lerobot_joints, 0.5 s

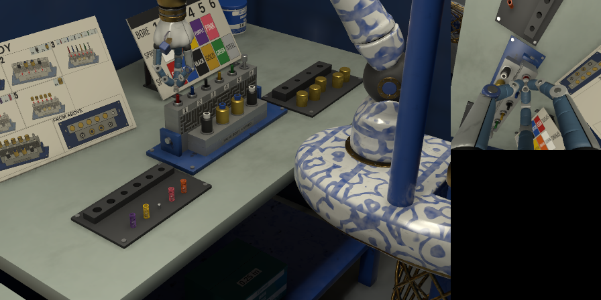R joints -25 25 -8 92 4 63 16, 514 156 203, 0 0 -100, 100 1 0, 7, tips 0 -12 147, 10 6 147, -10 6 146. Torso joints 542. Base. Camera -531 1280 938, 54 -67 -52, -78 -62 -1
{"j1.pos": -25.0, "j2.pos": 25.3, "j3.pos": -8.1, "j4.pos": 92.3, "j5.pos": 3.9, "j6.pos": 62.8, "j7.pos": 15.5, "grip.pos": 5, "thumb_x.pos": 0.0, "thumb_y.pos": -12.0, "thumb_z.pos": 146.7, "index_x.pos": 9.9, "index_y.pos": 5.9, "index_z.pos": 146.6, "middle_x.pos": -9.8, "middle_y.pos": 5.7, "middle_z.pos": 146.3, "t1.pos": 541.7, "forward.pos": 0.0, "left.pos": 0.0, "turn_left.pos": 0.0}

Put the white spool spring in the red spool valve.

{"j1.pos": -23.3, "j2.pos": 26.4, "j3.pos": -8.4, "j4.pos": 91.5, "j5.pos": 4.0, "j6.pos": 62.6, "j7.pos": 13.6, "grip.pos": 0, "thumb_x.pos": 0.0, "thumb_y.pos": -4.7, "thumb_z.pos": 143.3, "index_x.pos": 1.5, "index_y.pos": 0.0, "index_z.pos": 141.7, "middle_x.pos": -1.8, "middle_y.pos": 0.4, "middle_z.pos": 141.7, "t1.pos": 541.7, "forward.pos": 0.0, "left.pos": -0.2, "turn_left.pos": 0.0}
